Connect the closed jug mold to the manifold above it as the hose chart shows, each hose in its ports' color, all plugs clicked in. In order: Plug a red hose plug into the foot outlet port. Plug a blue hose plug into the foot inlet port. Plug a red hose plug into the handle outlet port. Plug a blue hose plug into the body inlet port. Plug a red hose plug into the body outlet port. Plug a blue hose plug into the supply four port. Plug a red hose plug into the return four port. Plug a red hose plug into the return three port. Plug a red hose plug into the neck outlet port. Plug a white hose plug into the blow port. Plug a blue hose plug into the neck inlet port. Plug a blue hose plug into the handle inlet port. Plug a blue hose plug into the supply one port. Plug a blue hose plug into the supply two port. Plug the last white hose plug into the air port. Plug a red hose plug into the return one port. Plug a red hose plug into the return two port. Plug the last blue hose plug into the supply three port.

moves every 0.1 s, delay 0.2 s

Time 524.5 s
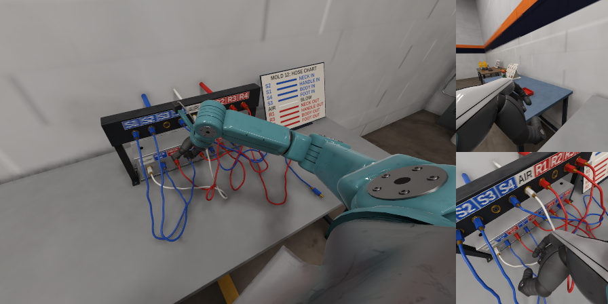C542 R463606360424563486533556576016t517525606i517569608m506543574e559582332 L352597218472571565596525514017t517475606i517430607m506456574e434590136 E458542

R508503502504498506500e514514486
R508502502503499504500e511511489
R506500502502499503500e507507492
R503500501
hold
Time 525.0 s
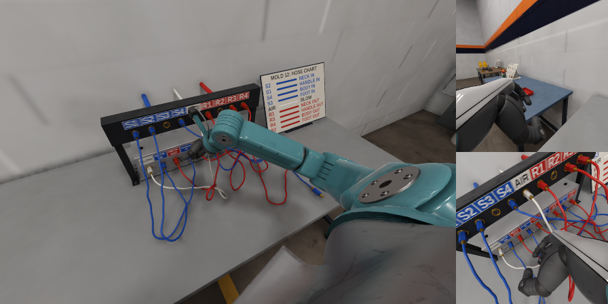C542 R467606360420558486526554580016t517525606i517569608m506543574e565588326 L352597218472571565596525514017t517475606i517430607m506456574e434590136 E458542

hold
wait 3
R501500500501500500500
R504500501502500501500e504504495
R507501503503500502500e507507491
R511501504504499503500e511508488
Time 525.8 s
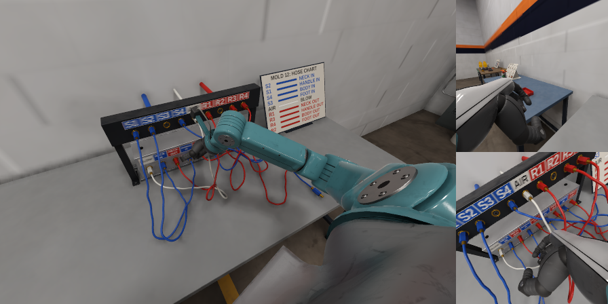C542 R467607361419558487525554580016t517525606i517569608m506543574e566589324 L352597218472571565596525514017t517475606i517430607m506456574e434590136 E458542

R516500506506499503500e515509484
R522500508508500503500e518509481
R527501509509501502500e522509477
R533500510511501501500e524508474
R539499512514502500500e527506472
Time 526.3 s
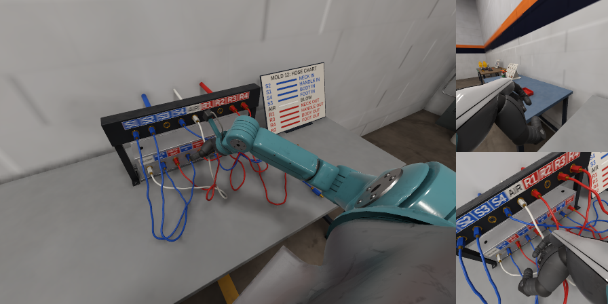C542 R476607364417555492522546586016t517525606i517569608m506543574e575593315 L352597218472571565596525514017t517475606i517430607m506456574e434590136 E458542

R544498513515503498500e528503470
R547496512516502495500e528500469
R550493511517502493500e528496469
R550492509518502491500e528493470
R548489507517502489500e526490472
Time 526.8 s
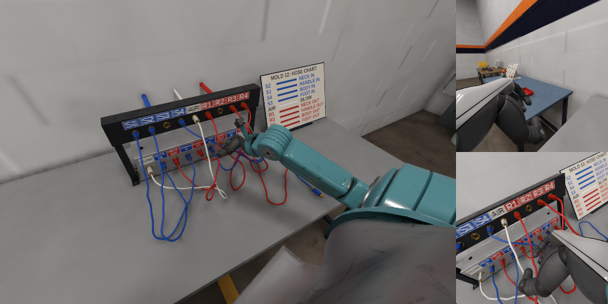C542 R499606371419558510526521594016t517525606i517569608m506543574e589594299 L352597218472571565596525514017t517475606i517430607m506456574e434590136 E458542

R544488505516501488500e523488475
R539487503514501489500e520488478
R533488502513501489500e517488482
R526489501511500491500
R519491500507500493500
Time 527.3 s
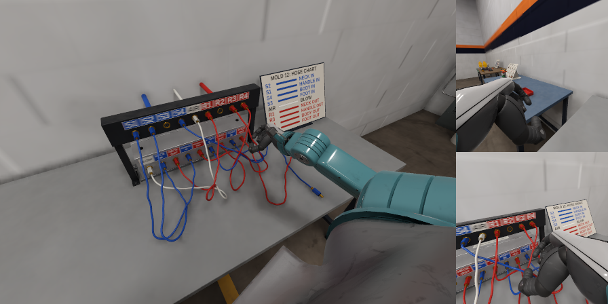C542 R525599374434568532529484594016t517525606i517569608m506543574e601587287 L352597218472571565596525514017t517475606i517430607m506456574e434590136 E458542

R512494500504500495500
hold
R501500501501500499500
hold
hold
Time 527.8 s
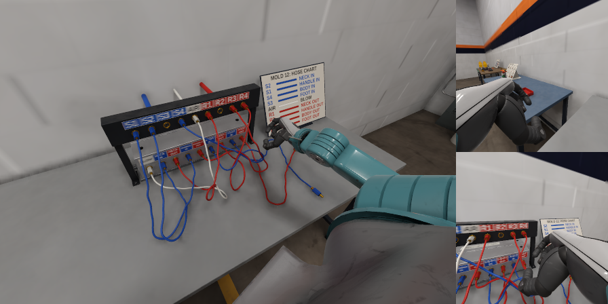C542 R531596374440571537527475593016t517525606i517569608m506543574e604585283 L352597218472571565596525514017t517475606i517430607m506456574e434590136 E458542

hold
B500498498
B500493493
B501486487
B503479480
R501501501 B504472473
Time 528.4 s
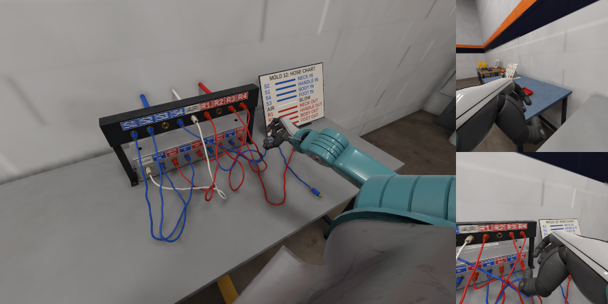C542 R531596375440571537527474593016t517525606i517569608m506543574e604585284 L352597218472571565596525514017t517475606i517430607m506456574e435590137 E458542

B504466467
B504460462
B504454457
B504449452
B505444447
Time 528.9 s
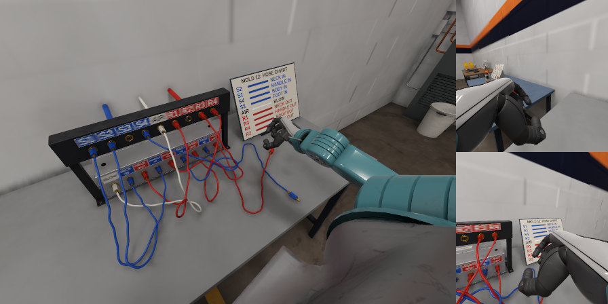C542 R531596374440571537527475593016t517525606i517569608m506543574e604585283 L352597218472571565596525514017t517475606i517430607m506456574e435590136 E458542

B505440443
B505437440
B505435437
B505432435
B505431434
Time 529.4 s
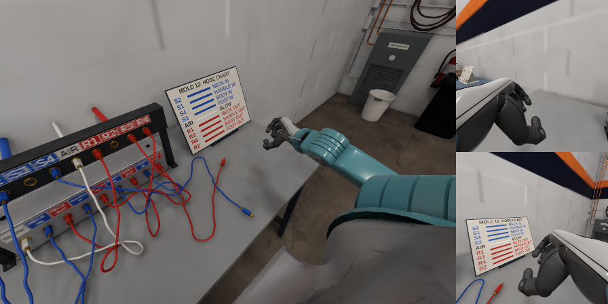C542 R531596374440571537527475593016t517525606i517569608m506543574e608585283 L352597218472571565596525514017t517475606i517430607m506456574e435590141 E458542

B505430433
B505430433
B505430433
B505432435
B505434437
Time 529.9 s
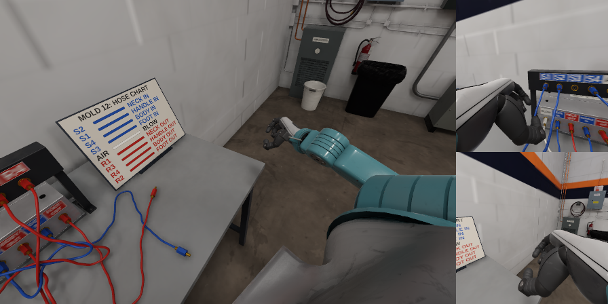C542 R531597374440571537527475593016t517525606i517569608m506543574e608585283 L352597218472571565596525514017t517475606i517430607m506456574e435590141 E458542

B505437439
B505440442
B505444447
B505449451
B505454456
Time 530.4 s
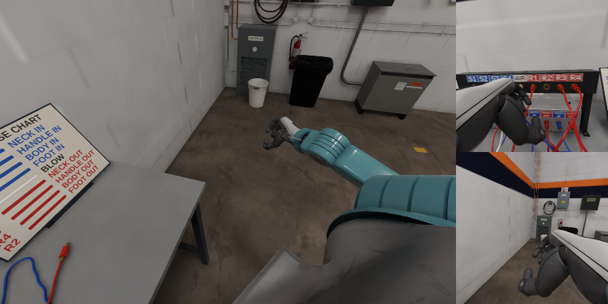C542 R531597374439571537527475593016t517525606i517569608m506543574e604585283 L352597218472571565596525514017t517475606i517430607m506456574e434590136 E458542

B504459461
B504465467
B503471472
B502478479
B502485485
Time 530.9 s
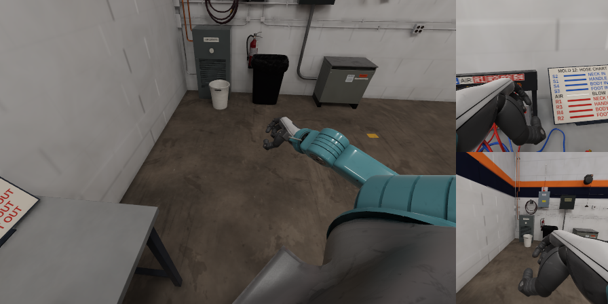C542 R531597374439571537527475593016t517525606i517569608m506543574e605585283 L352597218472571565596526514017t517475606i517430607m506456574e434590138 E458542

B501492492
hold
hold
hold
hold
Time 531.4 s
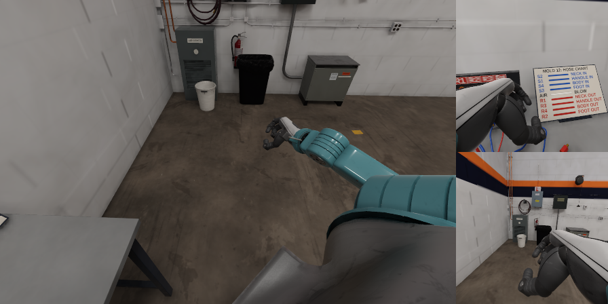C542 R531597374440571537527475593016t517525606i517569608m506543574e604585283 L352597218472571565596525514017t517475606i517430607m506456574e434590136 E458542

hold
E504500
E522500
E549500
E581500
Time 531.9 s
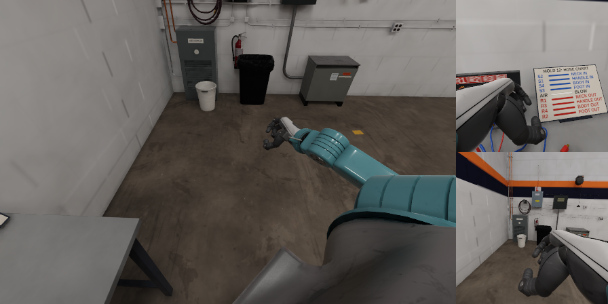C542 R534596373441571538529475592016t517525606i517569608m506543574e605585281 L352597222473571566596525512017t517475606i517430607m506456574e432590138 E460542

E610500
E633500
E648500
E655500
E652500
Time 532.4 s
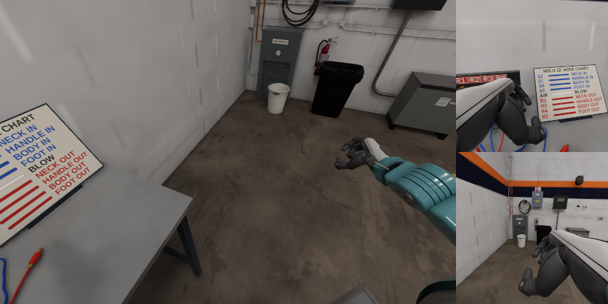C542 R600597338467571563571475566016t517525606i517569608m506543574e617585222 L366597295509571570589525463017t517475606i517430607m506456574e396590182 E489542

E641500
E620500
E593500
E560500
hold
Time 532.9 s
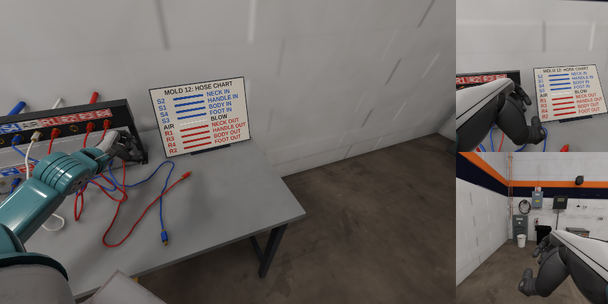C542 R647597236520571568597475498016t517525606i517569608m506543574e577585142 L449597369555571544538525411017t517475606i517430607m506456574e392590268 E533542

hold
hold
hold
hold
hold
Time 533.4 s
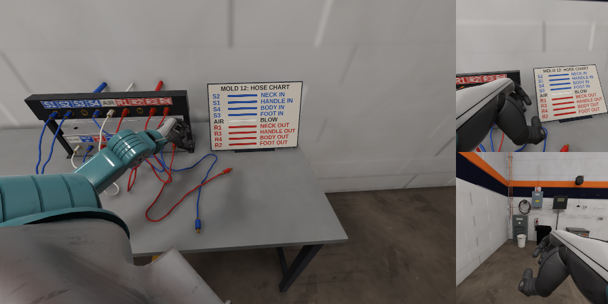C542 R646597214530571564595475483016t517525606i517569608m506543574e563585131 L471597375561571535524525406017t517475606i517430607m506456574e399590284 E542542

hold
L501501500
L504504501498500499500
L509510502496499498500
L514516503494499498500e507504512
L520522504492499498500e509504517
L525526505490498498500e512505522
L528530504489497498500e515506525
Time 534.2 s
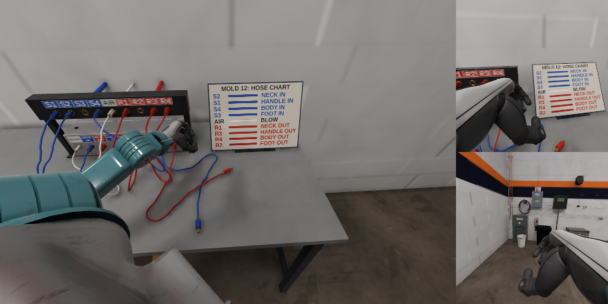C542 R646597214530571564595475483016t517525606i517569608m506543574e563585131 L477604376563572530526517405017t517475606i517430607m506456574e402592289 E542542

L530532504489497499500e516504527
L529533503489496501500e518502529
L526533504490495504500e519499530
L522532504492494506500e518497530
L516528506494493507500e517494529
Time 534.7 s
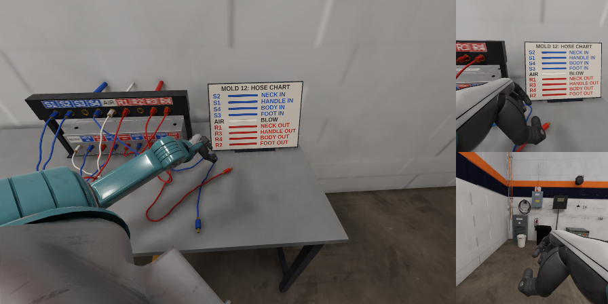C542 R646596213530571564595475483016t517525606i517569608m506543574e563585131 L491619377562576520532499405017t517475606i517430607m506456574e411594303 E542542

L510525508497492508500e516492527
L504521510499492508500e514491525
L498517511501492508500e511491521
L494512512502493508500e509490518
L493508511503494507500e508491515
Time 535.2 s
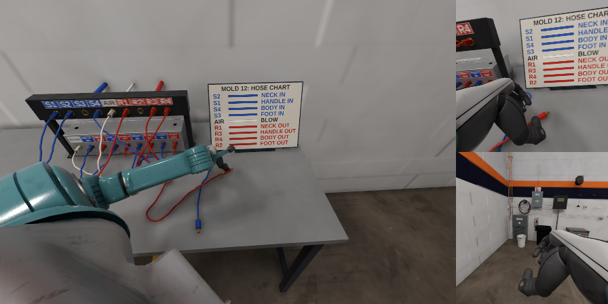C542 R646596213530571564595475483016t517525606i517569608m506543574e563585131 L496634382546585523546499411017t517475606i517430607m506456574e420590317 E542542

L493505510503494506500e506493511
L495503507502496504500e505495508
L497501504501498502500e502496504
hold
L499500500
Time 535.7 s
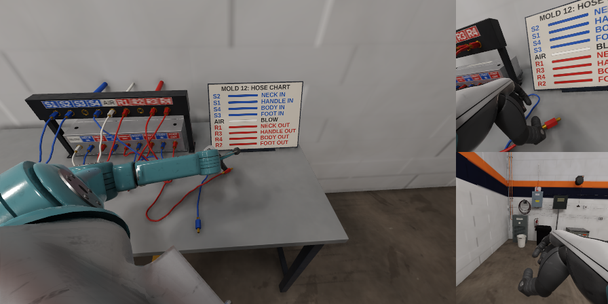C542 R646597214530571564595475483016t517525606i517569608m506543574e563585131 L493637387536588531554507416017t517475606i517430607m506456574e423587322 E542542

hold
hold
L501503500t500498500i500502500
L501506501t500496499i500504499m500500499
L502512502t500499500i500502500m500500501
L503517503t501495499i501505499m500500499
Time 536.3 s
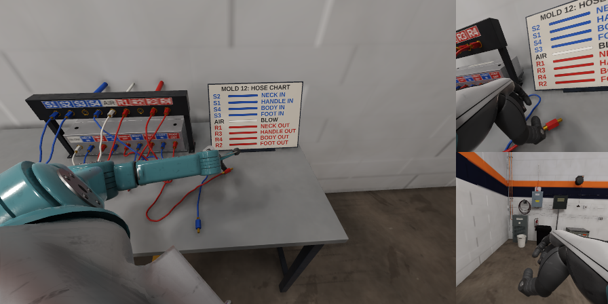C542 R646597214530571564595475483016t517525606i517569608m506543574e563585131 L493639387536588531554507416013t517473606i517433607m506457574e423587322 E542542

L504519503t500501501i500499501m500500501
L503518503
L503514502
L502509501
hold
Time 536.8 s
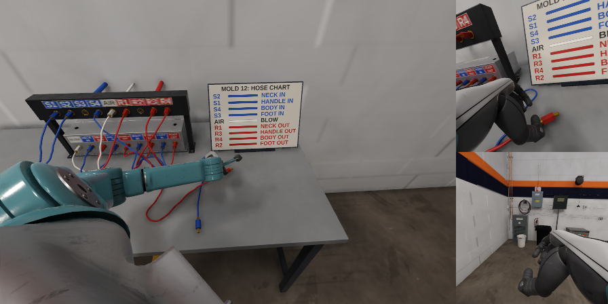C542 R646597214530571564595475483016t517525606i517569608m506543574e563585131 L495647389536588531554507416014t517473607i517432608m506457575e427592320 E542542

hold
L499500500
hold
hold
hold
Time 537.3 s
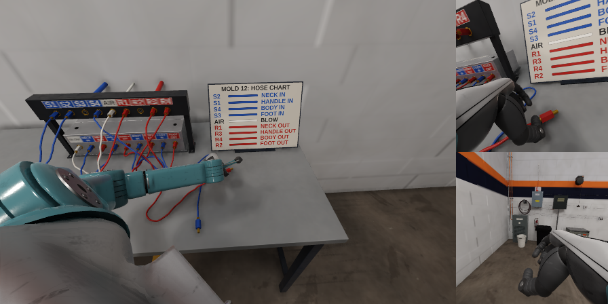C542 R646597214530571564595475483016t517525606i517569608m506543574e563585131 L495648389536588531554507416014t517473607i517432608m506457575e428592320 E542542

Le499495506
Le499488512
L501500500e499483515
Le500482516
Le501482515
Le501483514
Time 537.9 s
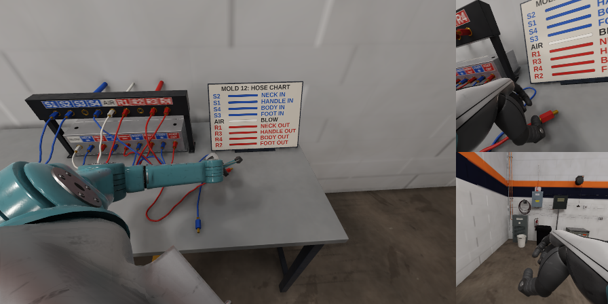C542 R646597214530571564595475483016t517525606i517569608m506543574e563585131 L495648389536588531554508416014t517473607i517432608m506457575e427586326 E542542

L499500500500500500500e502484513
Le503486511
hold
hold
hold
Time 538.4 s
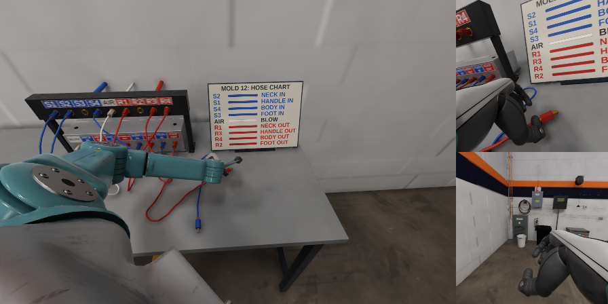C542 R646596214530571564595475483016t517525606i517569608m506543574e563585131 L495648389536588531554508416014t517473607i517432608m506457575e428578331 E542542

hold
L502504501
L504508502
L506514504500500501500
L507517506500499501500
L507518505
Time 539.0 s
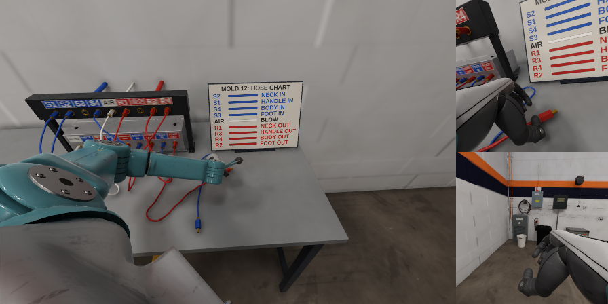C542 R646596213530571564595475483016t517525606i517569608m506543574e563585131 L496651390536588531554508416014t517473607i517432608m506457575e431581331 E542542

L506515503
L503510502
L501506502
L501503501
hold
